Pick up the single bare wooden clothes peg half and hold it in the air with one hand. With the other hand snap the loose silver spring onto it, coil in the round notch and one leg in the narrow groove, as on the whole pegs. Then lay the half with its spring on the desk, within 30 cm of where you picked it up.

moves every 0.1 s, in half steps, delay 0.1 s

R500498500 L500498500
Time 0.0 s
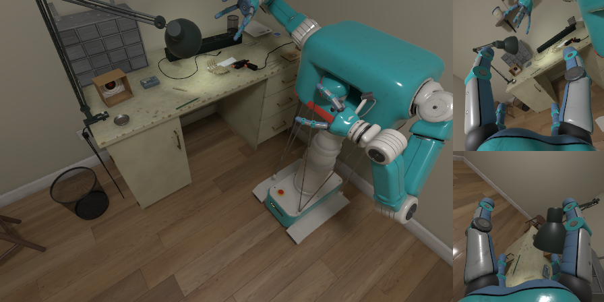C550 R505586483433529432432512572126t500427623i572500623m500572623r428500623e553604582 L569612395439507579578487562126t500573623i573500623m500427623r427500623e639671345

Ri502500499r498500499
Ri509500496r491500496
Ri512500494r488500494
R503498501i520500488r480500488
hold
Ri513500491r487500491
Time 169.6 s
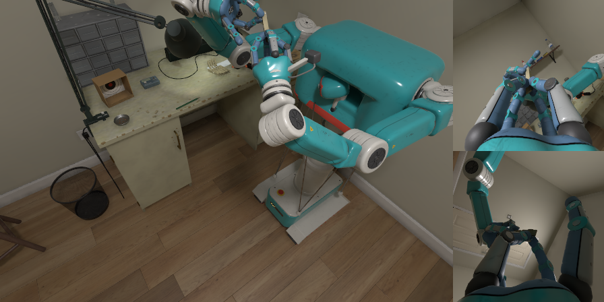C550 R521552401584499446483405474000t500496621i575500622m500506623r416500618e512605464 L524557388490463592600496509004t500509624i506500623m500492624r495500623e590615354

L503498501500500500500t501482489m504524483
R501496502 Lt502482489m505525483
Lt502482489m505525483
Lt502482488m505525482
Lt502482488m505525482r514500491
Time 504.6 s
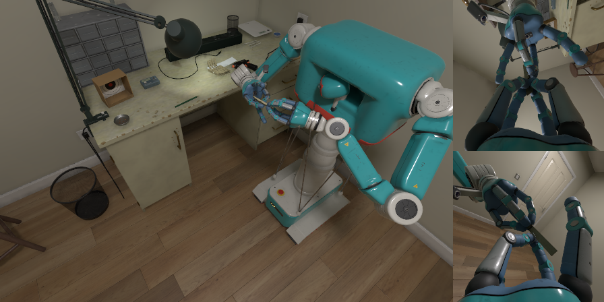C550 R533627414537488408409517462000t500501618i575500622m500507623r425500622e537677517 L539625409410498544517590539003t500508622i505500622m500492622r495500623e630659337

R494496502502470482500 Lt499469472i463498461m499542449r541498452
R496496501503476484500 Lt499472476i466498467m499540456r538498459
R498496501502482489500 Lt499475481i470497475m499537464r535498467
Lt499472477i467498469m499539457r538498461
R499498503 Lt499470473i464498463m499541451r540498454
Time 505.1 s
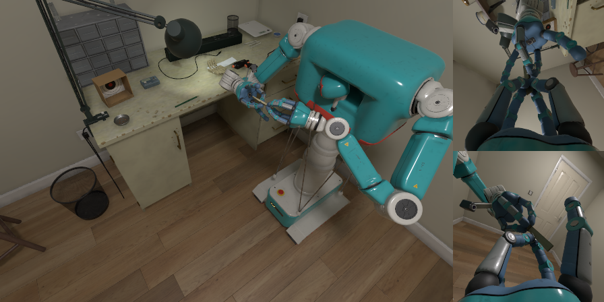C550 R532626414552484416421528445000t500501618i575500622m500506623r425500622e534675512 L539625409410498544517590539003t500508622i505500622m500492623r495500623e630659337

R501498502500500500500 Lt499469471i463498460m499542448r541498451
Li463498460m499542448r541498451
R501496502 Lt499469472i463498460m499542449r541498451
Lt499471476i466498466m499540455r539498457
Lt499469472i463498460m499542449r541498451
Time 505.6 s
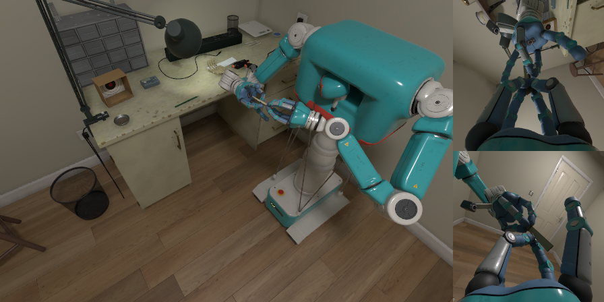C550 R532626414552484416421528445000t500501618i575500622m500506623r425500622e534675512 L539625409410498544517590539003t500508622i505500622m500492622r495500623e630659338

R500496500505500496500 Lt499469472i463498460m499542449r541498451
R499494498510500492500 Lt499469472i463498461m499542449r541498451
R499494498512500491500 Lt499469472i463498461m499542450r539498453
R500496500512502491500 Lt499469472i463498461m499542450r539498453
R500496500509502495500 Lt499469472i463498461m499542450r539498453
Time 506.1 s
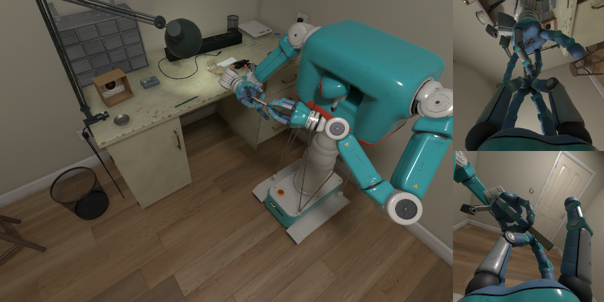C550 R532626414551488415423538448000t500501618i575500622m500506623r425500622e532673513 L539625409410498543517590539003t500508622i505500622m500492622r496500623e630659338

Lt499469472i463498461m499542450r540498453
Lt499469472i463498461m499542449r540498452
Lt499469472i463498461m499542449r540498452
Lt499469472i463498461m499542450r540498452
Lt499469472i463498461m499542450r540498452
Lt499469472i463498461m499542450r540499452
R500494500504494505500 Lt499469472i463498461m499542450r540499452
R500494500509488514500 Lt499469472i463498461m499542450r540499452
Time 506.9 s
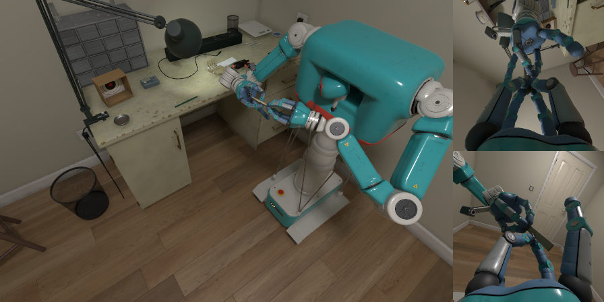C550 R532626414551489415423539449000t500501618i575500622m500506623r425500622e531673513 L539625409410498543517590539003t500508622i505500622m500492622r496500623e630659338

R499494498513484519500 L503498501t499469472i463498461m499542450r540499452
R498494501513484519500 Lt499469472i463498461m499542450r540499452
R501496502509488512500 Lt499470473i464498463m499541452r539498454
R501496502 Lt499470474i464498464m499541453r539498455
Rt500512492m500471477 Lt499470473i464498463m499541452r539498454
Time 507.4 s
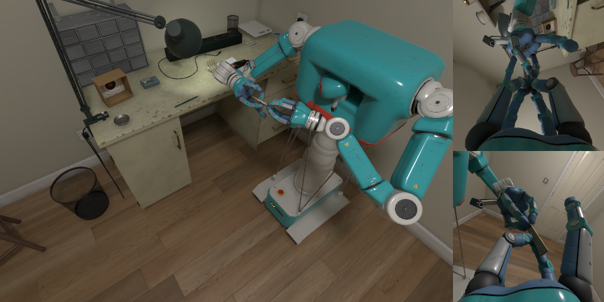C550 R532626414562504421425534443000t500501618i575500622m500506623r425500622e522665511 L539625409410498544517590539003t500508622i505500622m500492622r496500623e630659338

Rt500508495m500476482 Lt499474480i469498473m499538462r535498465
Rt500510493m500474479 Lt499472477i467498469m499539458r537498461
Rt500512491m500471476 Lt499470474i464498464m499541452r539498455
Rt500513490m500470474 Lt499469472i463498461m499542449r540499452
R501498502m500469474 Lt499469472i463498461m499542449r540499452
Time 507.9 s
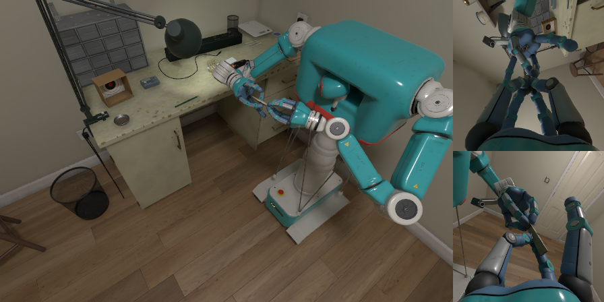C550 R532626414562505422425534443000t500501619i575500622m500507624r425500622e522665511 L539625409410498544517590539003t500508622i505500622m500492622r496500623e630659337

R499498503 Lt499469472i463498461m499542450r540499452
R496498506 Lt499469472i463498461m499542450r540499452
R494496507 Lt499469472i463498461m499542450r540499452
Rt500512491m500471476 Lt499471476i466498468m499540457r537498459
Rt500506496m500478485r501500501 Lt499476482i472498477m499535467r532498469
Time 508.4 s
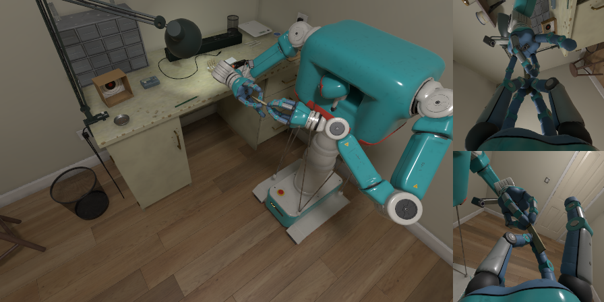C550 R531626415562505422425534443000t500502618i575500622m500507624r425500622e522665511 L539625409410498544517590539003t500508622i505500622m500492622r496500623e630659337

R501498502 Lt499473479i469498472m499538462r535498464
Rt500508495m500475482 Lt499471475i466498466m499540455r538498458
Rt500510492m500472478r500500499 Lt499468471i463498460m499542449r540499452
Rt500512490m500470475r499500500 Lt499468471i463498460m499542449r540499452
Rt500513490m500469474 Lt499472477i467498469m499539459r536498461
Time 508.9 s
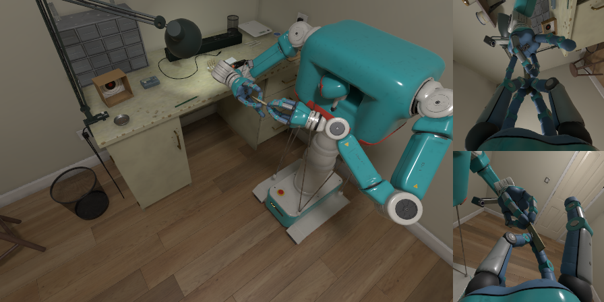C550 R531626415562505422425534443000t500502619i575500622m500507624r426500622e522665511 L539625409410498544517590539003t500508622i505500622m500492622r496500623e630659337

Rr499500500 Lt499473479i469498472m499538462r535498464
Rt500512490m500470474 Lt499471475i466498466m499540456r538498458
Rt500507494i497500501m500475481r502500501 Lt499469473i464498463m499541452r539499455
Rt500501498i495500502m500484489r505500502 Lt499471476i467498468m499540457r537498460
Rt500494502i494500502m500495497 Lt499474480i470498475m499537464r534498467
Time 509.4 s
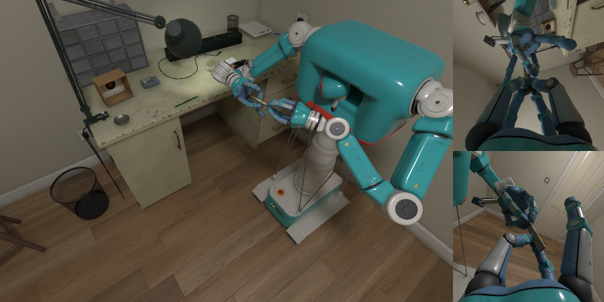C550 R531626415562505422425534443000t500502618i574500623m500507624r425500622e522665511 L539625409410498544517590539003t500508622i505500622m500492622r496500623e630659337

Rt500494503i502500499m500497498r499500499 Lt499474480i470498475m499537464r534498467
Rt500494502i508500496r493500496 Lt499473478i469498472m499538461r535498464
Rt500496501i512500494m500495497r489500495 L500498500t499471475i466498467m499540456r537498459
R503496501501500504500t500504496i511500495m500484488r490500495 Lt499468471i463498460m499542450r540499452
R502496499505502507500t500511491i505500497m500474478r495500498 Lt499468471i463498460m499542450r540499452
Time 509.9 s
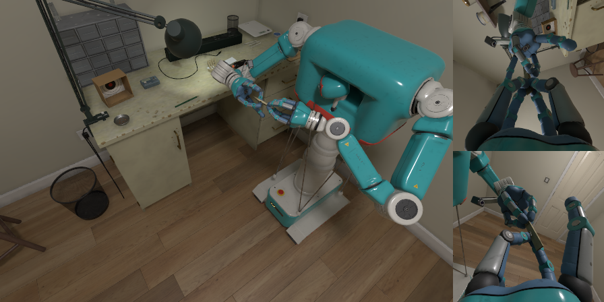C550 R531626414562505421425534443000t500498618i579500620m500507623r421500620e522664511 L539625409410498544517590539003t500508622i505500622m500492622r496500623e630659337

R502498499509502512500t500512490i499500501m500473476r501500501 Li463498460m499542450r540499452
R502498499511504519500t500506496i494500503m500483487r506500503 Li463498461m499542451r540499452
R500496500511504519500t500484505i514500490m500503503r486500490 Lt499473478i468498471m499538461r536498463
R500496500509504514500i516500489 Lt499476482i472498478m499535468r532498470
R502496499505502509500t500484505 Lt499476482i472498477m499535467r532498470
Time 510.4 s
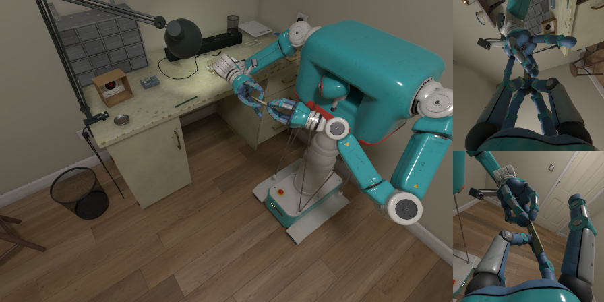C550 R530626414558519421420529448000t500498617i581500619m500506622r419500620e517659512 L539625409410498544517590539003t500508622i505500622m500492622r496500623e630659337

Rt500495501i506500495m500497497r494500495 Lt499474480i470498474m499537464r534498467
Rt500508495i498500502m500484487r501500501 Lt499472476i467498468m499539458r537498461
Rt500516491i495500504m500474477r505500504 Lt499469473i464498463m499541453r539499455
Rt500516491i495500504m500478480 Lt499468471i463498460m499542450r540499452
Rt500513493i495500504m500480484r505500504 Li463498460m499542450r540499452
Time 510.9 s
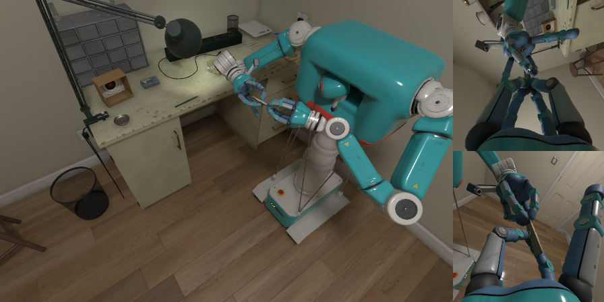C550 R530626414557523421418527450000t500493617i592500612m500501618r407500612e516657512 L539625409410498544517590539003t500508622i505500622m500492622r496500623e630659337

Rt500507497i495500504m500487491r505500504 Li463498462m499541452r539499454
R501498504t500502500i494500504m500494497r506500504 Lt499473478i468498471m499538462r535498464
R503500503i494500504m500493496r506500504 Lt499476482i472498477m499535468r532498470
R504500505 Li472498477m499535468r532498470
R506500504t500504499i495500503m500490494r505500503 Lt499473478i468498471m499538462r535498464
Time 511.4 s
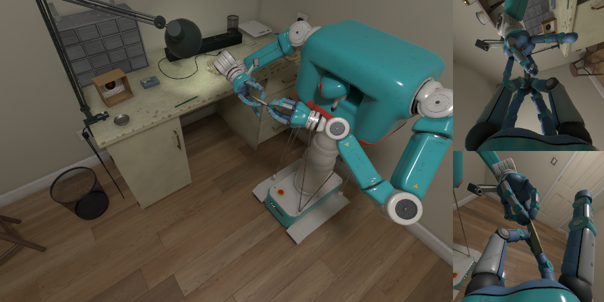C550 R531626414557523421418527449000t500493619i585500617m500502620r415500617e516658513 L539625409410498544517590539003t500508622i505500622m500492623r496500623e630659337

R506502504t500507497m500487491 Lt499470474i465498465m499540456r538498458
R507504506t500508496m500484489r504500502 Lt499468471i463498460m499542450r540499452
R507504508t500510494i497500501m500481486 Li463498460m499542450r540499452
R505506509t500511493m500479483r502500501 Li463498460m499542451r539499452
R504504505t500511492i498500501m500480483r503500501 Lt499470474i465498465m499540456r538499457
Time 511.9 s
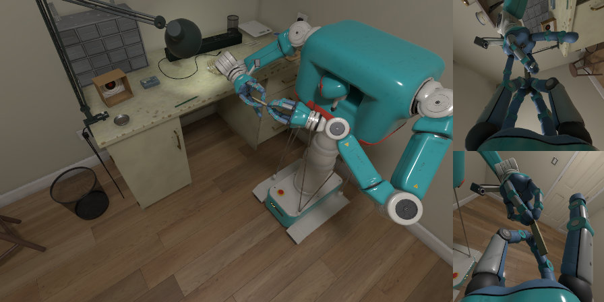C550 R532628415557523421418527449000t500495619i580500620m500500619r420500620e517658514 L539625409410498544517590539003t500508622i505500622m500492622r496500623e630659337

R504502505t500513491i497500501 Lt499475481i471498475m499536466r533498468
Ri496500502r503500501 Lt499476482i472498477m499535468r532498470
Ri497500501r502500501 Li472498477m499535468r532498470
Li472498477m499535468r532498470
Rm500480483 Li472498477m499535468r532498470
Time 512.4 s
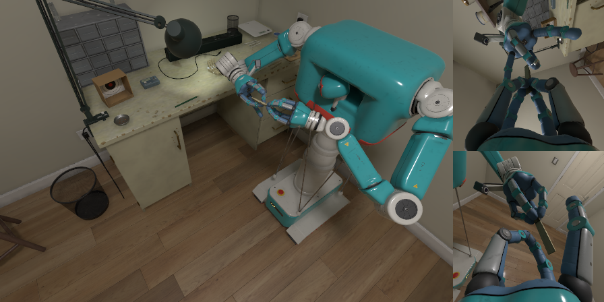C550 R532629416557523421418527449000t500493620i576500622m500499618r424500621e518659515 L539625409410498544517590539003t500508622i505500622m500492623r495500623e630659337

Rt500515489 Li472498477m499535468r532498470
Rt500516489 Li472498477m499535468r532498470
Li472498477m499535468r532498470
R504502505504500499500 Li472498477m499535468r532498470
R507508514508502497500 Li472498477m499535468r532498470
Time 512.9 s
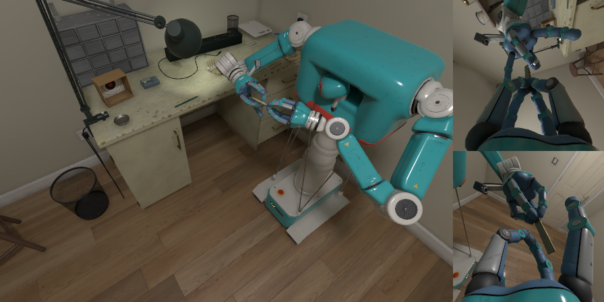C550 R532629416557523421418527449000t500492621i575500622m500499618r424500622e518659515 L539625409410498544517590539003t500508622i505500622m500492623r495500623e630659337

R511516524513504495500 Li472498477m499535468r532498470
R514520533516504492500 Li472498477m499535468r532498470
R514532555527508488500 Li472498476m499535468r532498469
R512548585541512483500 Li472498476m499535468r532498469
R502550604549516482500 Li472498476m499535468r532498469
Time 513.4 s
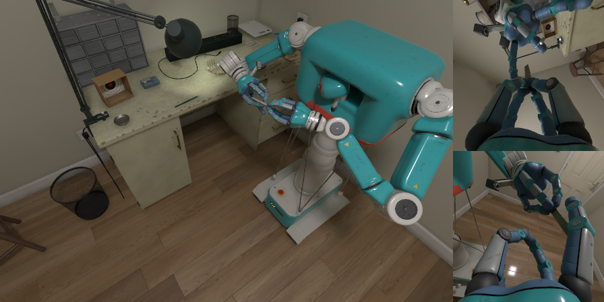C550 R535635424555531422419540458000t500492621i575500622m500499618r424500622e519659525 L539625409410498544517590539003t500508622i505500622m500492623r495500623e630659337

R490544610549518484500 Li472498477m499535468r532498470
R478540613548520486500 Li472498477m499535468r532498470
R466534611545520490500 Li472498476m499535468r532498470
R457528608543522490500e532444582 Li472498476m499535468r532498470
R449526604540522494500e531444567 Li472498476m499535468r532498470
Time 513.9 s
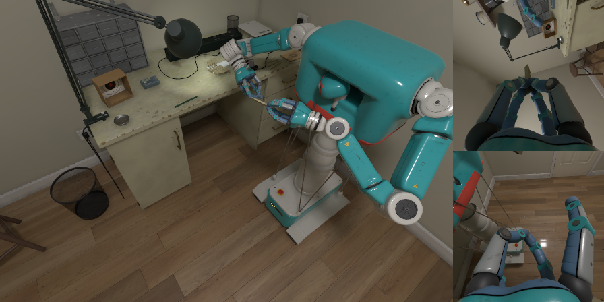C550 R529649457547558434423564501000t500492621i575500622m500499618r424500622e529643558 L539625409410498544517591539003t500508622i505500622m500492623r495500623e630659337

R444526604540522498500e530444559 Lt500475481i472498477m499535468r532498470
R439524601539522501500 Li472498477m499535468r532498470
R435524596537522501500 Li472498476m499535468r532498470
R431526591537522503500 Li472498476m499535468r532498470
R426530589536522506500 Li472498476m499535468r532498470
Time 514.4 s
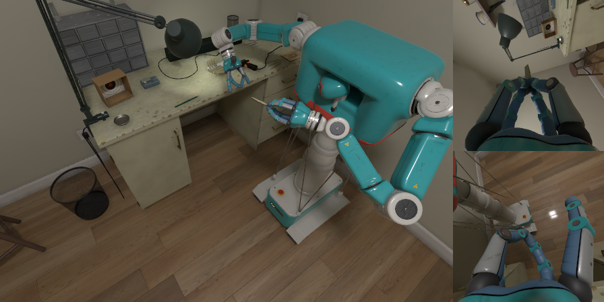C550 R512657486536579450429558540000t500492621i575500622m500499618r424500622e536629570 L539625409410498544517590539003t500508622i505500622m500491623r495500623e630659337

R426532587535522508500 Li472498476m499535468r532498470
R422536584536522510500 Li472498476m499535468r532498470
R420542578535522513500 Li472498476m499535468r532498470
R420548572533522515500 Li472498476m499535468r532498470
R422556567534522517500 Li472498476m499535468r532498470
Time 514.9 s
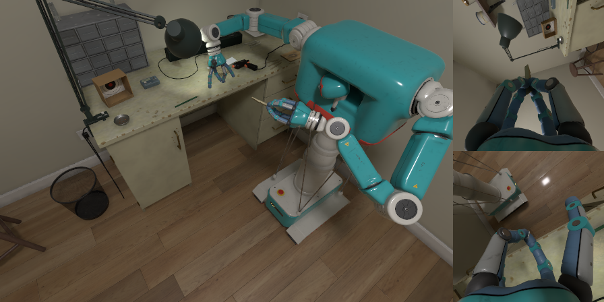C550 R493667507522593470437537568000t500492621i575500622m500499618r424500622e535621572 L539625409410498544517590539003t500508622i505500622m500491623r495500623e630659337

R425558557532520518500 Li472498476m499535468r532498470
R432560546528518517500 Li472498476m499535468r532498470
R444556533523514517500 Li472498476m499535468r532498470
R461546523518510515500 Li472498476m499535468r532498470
R477528513512506510500 Li472498476m499535468r532498470
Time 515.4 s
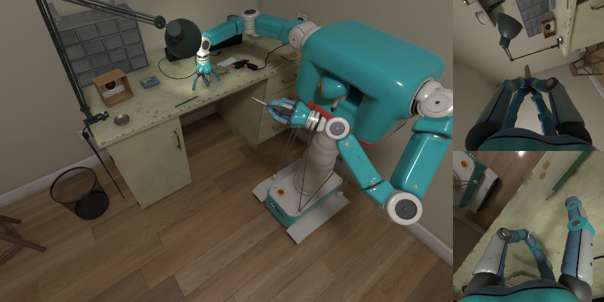C550 R472685523503600497448505585000t500492621i575500622m500499618r424500622e529624566 L539625409410498544517590539003t500508622i505500622m500491623r495500623e630659337

Li472498476m499535468r532498470
Li472498476m499535468r532498470
Li472498476m499535468r532499470
Li472498476m499535468r532499470
Li472498476m499535468r532499470
Li472498476m499535468r532499470
R501502502 Li472498476m499535468r532499470
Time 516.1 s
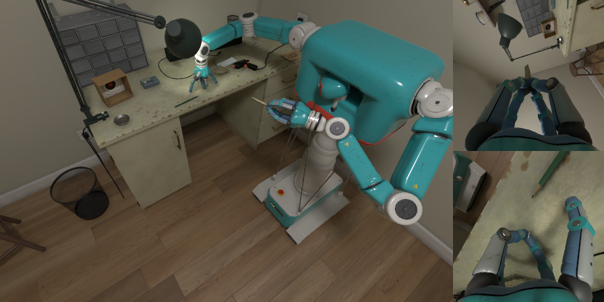C550 R470688524500600500449500586000t500492621i575500622m500499618r424500622e529625566 L539625409410498544517590539003t500508622i505500622m500491623r495500623e630659337

R501506502 Li472498476m499535468r532499470
R500508500 Li472498476m499535468r532499470
R500508500 Li472498476m499535468r532499470
R502506499 Li472498476m499535468r532499470
R503504501 Li472498476m499535468r532499470
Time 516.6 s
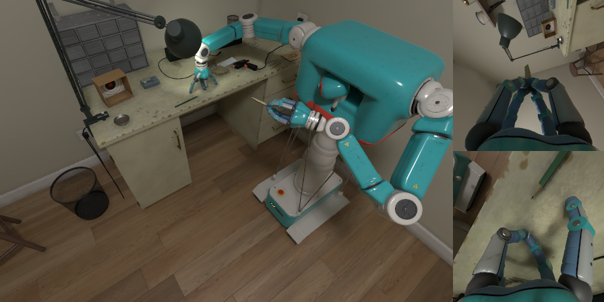C550 R470690524500600500449500586000t500492621i575500622m500499618r424500622e529626565 L539625409410498544517590539003t500508622i505500622m500491623r495500623e630659337

R501502502 Li472498476m499535468r532499470
R500502500 Li472499476m499535468r532499470
R500502500 Li472499476m499535468r532499470
R501498502 Li472499476m499535468r532499470
Li472499477m499535469r532499470
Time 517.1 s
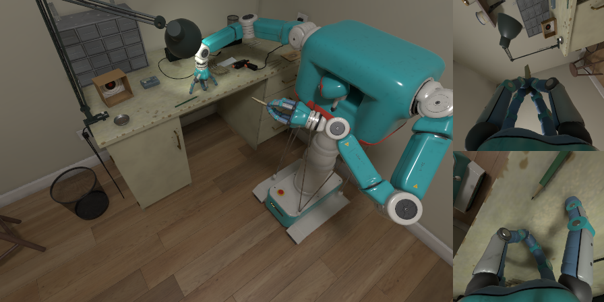C550 R470691524500600500449500586000t500492621i575500622m500499618r424500622e529627565 L539625409410498544517590539003t500508622i505500622m500491623r495500623e630659337

Li472499477m499535469r532499470
R502498499 Li472499476m499535468r532499470
Li472499476m499535468r532499470
Li472499476m499535468r532499470
Rt500514491m500483486 Li472499476m499535468r532499470
Rt500505497m500493495 Li472499476m499535468r532499470
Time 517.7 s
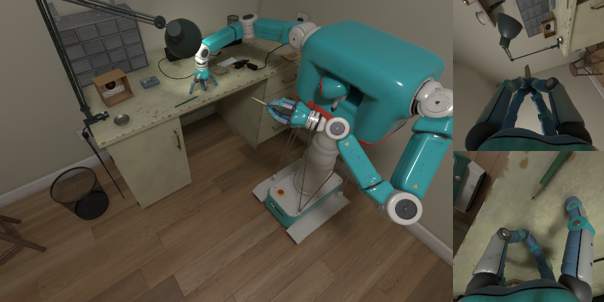C550 R470691524500600500449500586000t500492621i576500622m500499618r424500622e529627565 L539625409410498544517590539003t500508622i505500622m500491623r495500623e630659337

R500496500t500499500m500501500 Li472499476m499535468r532499470
Rt500498500m500502500 Li472499476m499535468r532499470
Rt500496500m500504500 Li472499476m499535468r532499470
Rt500496500m500504500 Li472499476m499535468r532499470
Rt500497500 Li472499476m499535468r532499470
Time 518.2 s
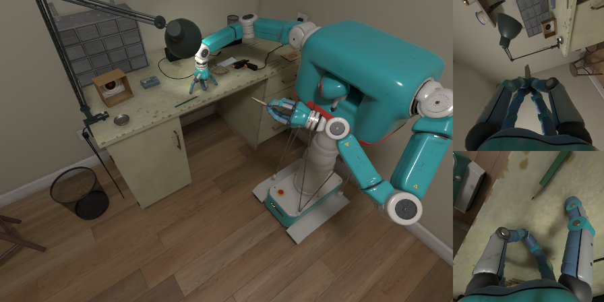C550 R470691524500600500449500586000t500490621i576500622m500501618r424500622e529627565 L539625409410498544517590539003t500508622i505500622m500491623r495500623e630659337

Rt500497501 Li472499476m499535468r532499470
Li472499476m499535468r532499470
Li472499476m499535468r532499470
Rt500499500 Li472499476m499535468r532499470
Li472499476m499535468r532499470
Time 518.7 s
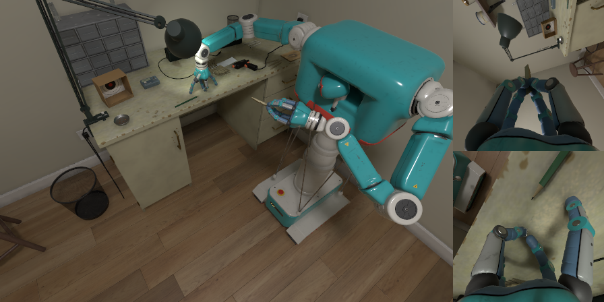C550 R470691524500600500449500586004t500486621i576500622m500504618r424500622e529627565 L539625409410498544517590539003t500508622i505500622m500491623r495500623e630659337

Li472499476m499535468r532499470
Li472499476m499535468r532499470
Rt500501500 Li472499476m499535468r532499470
Li472499476m499535468r532499470
Li472499476m499535468r532499470
hold
Rt500497502i521500487m500504505r479500487
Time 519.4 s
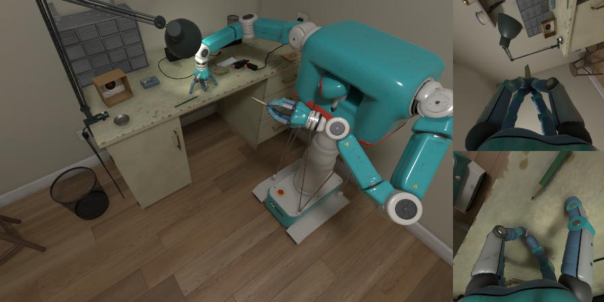C550 R470691524500600500449500586003t500487621i576500622m500504618r424500622e529627565 L539625409410498544517590539003t500508622i505500622m500491623r495500623e630659337

hold
Rm500502504
Rm500497501
Rt500500501m500498500
Rt500504499i499500500m500495497r501500501
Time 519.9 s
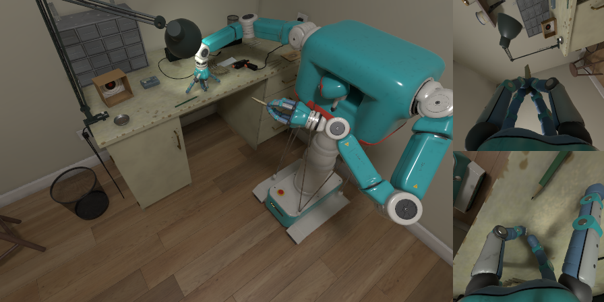C550 R470690524500600500449500586008t500485623i596500609m500506623r405500609e529627565 L539625409410498544517590539003t500508622i505500622m500491623r495500623e630659337

Rt500506497i496500503m500494495r505500504
Ri495500504
R501498502i495500504m500497498r505500504
Ri495500504r505500504
Rt500501500i495500504r505500504
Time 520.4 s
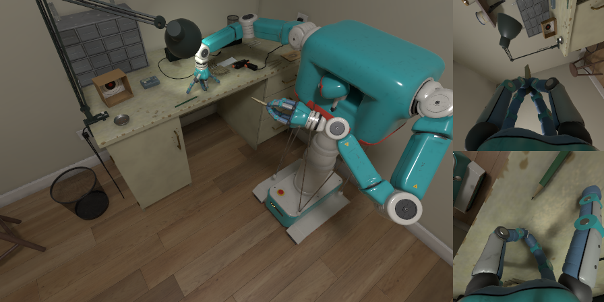C550 R470691524500600500449500586000t500490621i591500612m500501619r409500612e529627565 L539625409410498544517590539003t500508622i505500622m500491623r495500623e630659337

Ri494500504r506500504
Ri494500504r506500504
hold
Ri496500503r504500502
Rt500505497i497500501m500493495r502500501
